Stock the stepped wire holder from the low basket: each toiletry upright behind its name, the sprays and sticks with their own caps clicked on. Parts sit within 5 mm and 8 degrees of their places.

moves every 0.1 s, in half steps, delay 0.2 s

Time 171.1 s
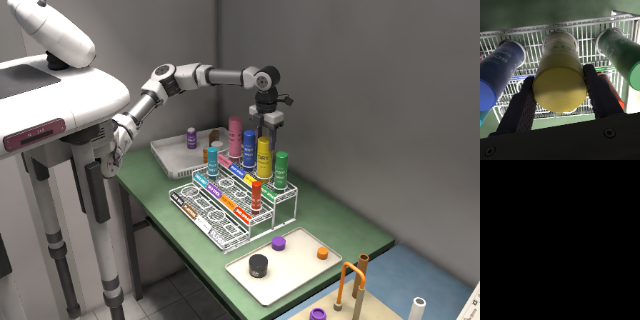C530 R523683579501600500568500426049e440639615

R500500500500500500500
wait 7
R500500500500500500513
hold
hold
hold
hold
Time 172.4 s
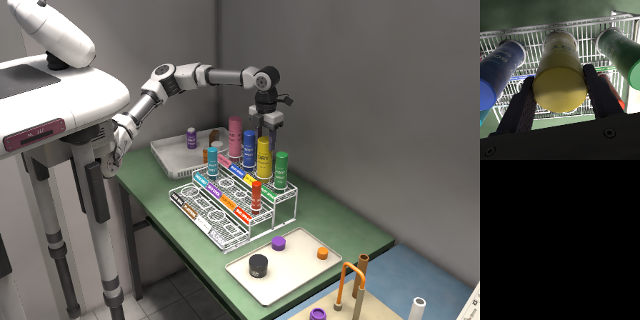C530 R523683579501600500568500426050e440639615

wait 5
R501500498
R501500498499500502500
hold
hold
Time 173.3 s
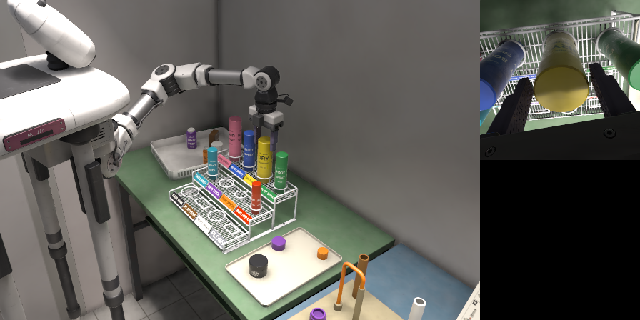C530 R523683579501600500568500426062e440639615

R498498499
R500486500
R499468497
R501442484
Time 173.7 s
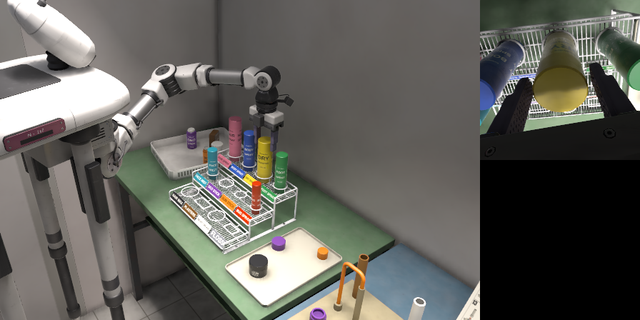C530 R522683579500600500568500426062e440639615

R499430464500502500490
R502444433
R505472409500502500500
R515498392500504500500
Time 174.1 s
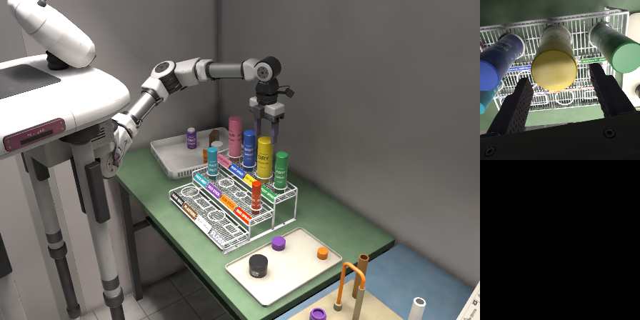C530 R523672574500600500567500426062e442633610

R524512390500504500500
R529532396500504500500
R535552406500504500500
R537570417498504499500
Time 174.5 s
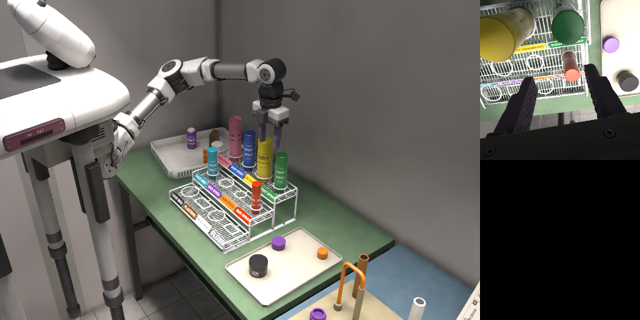C530 R526671553500600500566500424052e453632601

R543576423498504499500
R545580427498504499500
R550580430500504500500
R554580435500504500500
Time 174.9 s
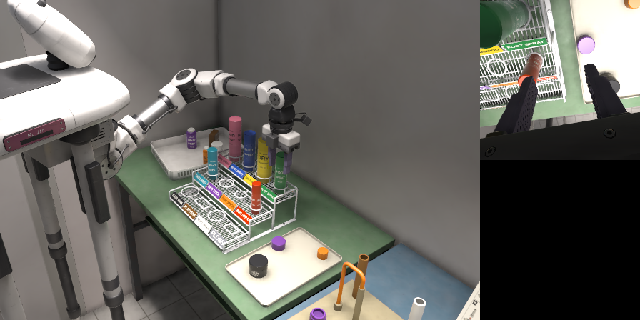C530 R533685537500600500563500423052e464639592

R559580440498504499500
R560582445
R561586451498502499500
R562588456
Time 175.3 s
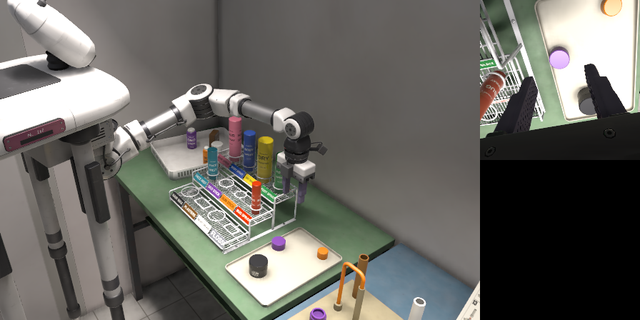C530 R544701524500600500561500421052e475648580

R564590462499502497500
R565588467499502497500
R563582471
R548566480500502500500
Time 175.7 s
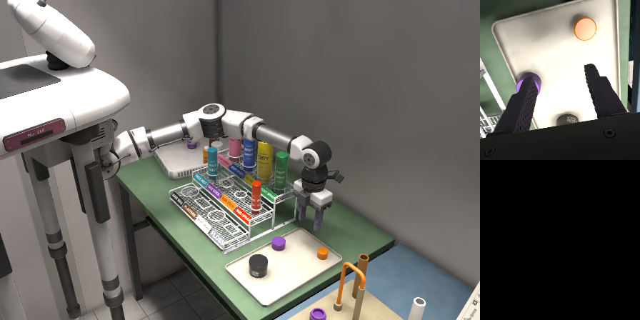C530 R556719515500600500560500420052e483660567

R527550491
R512526500
hold
hold
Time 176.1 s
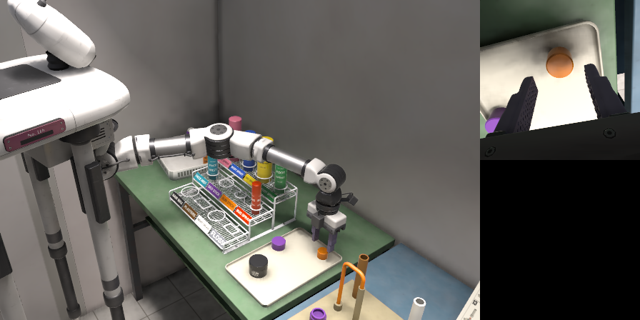C530 R564732511499600500559501419052e486667557

hold
R500508500
R500518500
R500528500
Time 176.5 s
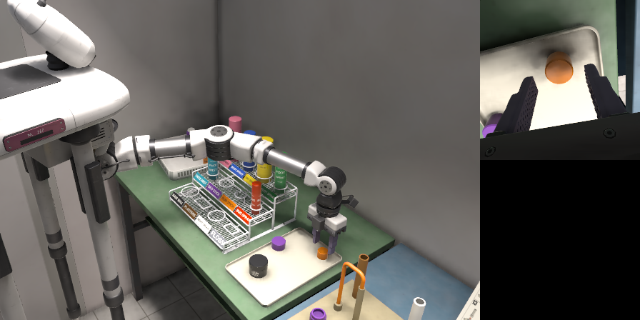C530 R564733511500600500559500419052e486667558

R500532500
R500532500
R500526500
R500514500499500497500
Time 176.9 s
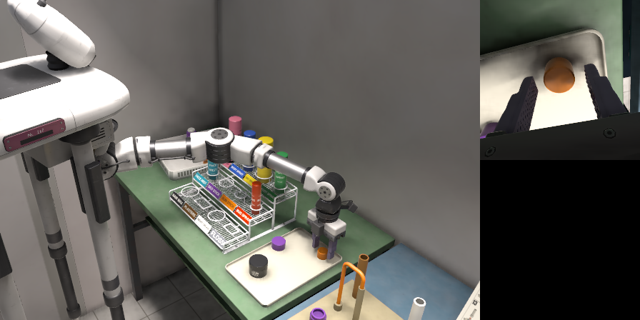C530 R564739511499600500559500419052e486670557

hold
hold
R500500500500500500467
R500500500
